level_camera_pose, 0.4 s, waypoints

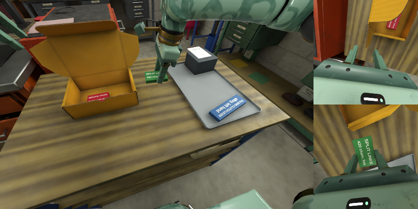R 7 261 362, -22 98 3, -16 -6 99, 49. L -412 144 374, 14 95 29, 27 24 -93, 45. Base. Head -16 50. Camera 378, 0 77 64, 100 0 0
R502565340478598503484494599049 L397536343514595529527524407045 B500500500 E500500

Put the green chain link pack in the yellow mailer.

R470565341477597500471493595045 E501500
